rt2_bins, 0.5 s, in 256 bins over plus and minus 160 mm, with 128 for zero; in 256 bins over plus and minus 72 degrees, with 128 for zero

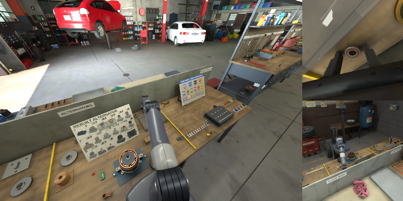R 732 -242 16, 21 -12 -97, 49 87 0, 49. Base. Camera 17 110 821, 67 -39 -63, -50 -87 0

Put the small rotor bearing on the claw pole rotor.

0 128 128 128 128 128 128 254 128 128 128
